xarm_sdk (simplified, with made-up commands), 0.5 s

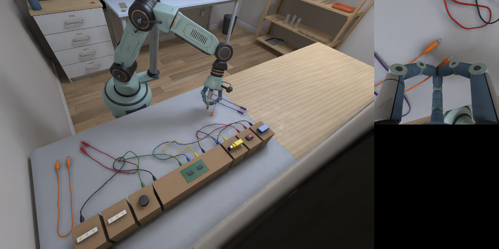R 443 263 41, 21 -29 -93, -43 -89 17, 4, tips 0 -9 133, 11 6 130, -7 6 134. Base. Camera 885 -189 636, -50 38 -78, 54 84 6
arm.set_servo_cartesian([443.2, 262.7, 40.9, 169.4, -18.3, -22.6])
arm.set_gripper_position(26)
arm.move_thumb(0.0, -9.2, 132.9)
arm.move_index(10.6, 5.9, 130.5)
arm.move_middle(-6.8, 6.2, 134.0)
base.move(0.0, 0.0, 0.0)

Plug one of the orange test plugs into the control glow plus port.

arm.set_servo_cartesian([451.1, 243.1, 52.9, 170.5, -22.1, -22.3])
arm.set_gripper_position(0)
arm.move_thumb(0.0, -5.2, 130.3)
arm.move_index(8.6, 5.4, 129.0)
arm.move_middle(-0.8, 0.7, 128.5)
base.move(0.2, 0.0, 0.0)
